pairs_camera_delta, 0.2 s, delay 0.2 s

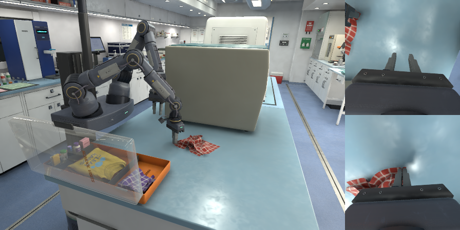R 14 149 1234, -1 94 35, -57 -30 77, 2. L -96 -15 1367, -6 97 25, -89 -16 43, 34. Base. Camera 579, 2 -94 -34

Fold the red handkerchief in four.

R: position x=-28 y=-31 z=-22 rotation rx=+0.0 ry=-4.5 rz=-1.2 grip=-2 | L: position x=+0 y=+0 z=+0 | base forward=+0 left=+0 turn_left=+0.0
